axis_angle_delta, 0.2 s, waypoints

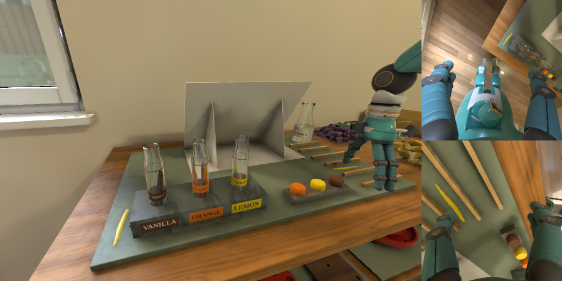R 155 -647 52, -2 6 -100, -57 82 6, 126, tips 0 -75 145, 12 74 147, -12 74 146. L 439 -22 427, 0 0 -100, 0 -100 0, 126, tips 0 75 145, 12 -74 147, -12 -74 147. Base. Head -46 21. Camera 173 -67 294, 65 -67 -36, -72 -70 0

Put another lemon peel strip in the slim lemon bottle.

right position: 0.0 0.0 -1.2; rotation: -0.71 -0.33 -0.63 0.3; index: 0.0 0.0 0.0; middle: 0.0 0.0 0.0
left position: 0.0 0.0 0.1; rotation: -0.27 -0.96 -0.06 0.1
base: 0.0 0.0 0.0
head: 0.1 -0.1
